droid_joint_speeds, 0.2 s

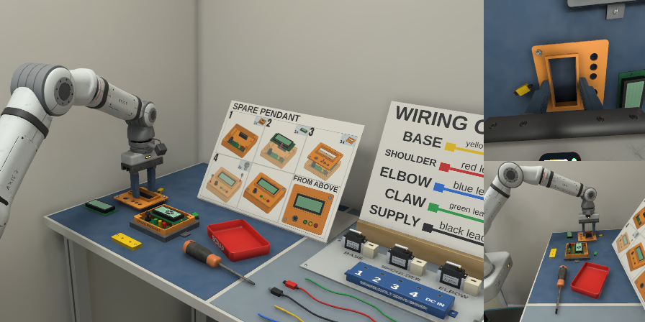R joints -14 39 76 0 65 -71, 673 156 29, 0 0 -100, -100 9 0, 44. Torso joints 370. Camera -247 -787 566, 79 52 -32, 56 -83 2

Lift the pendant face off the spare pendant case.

[0.00, 0.04, 0.04, 0.00, -0.08, 0.00, 0.69, 0.000]
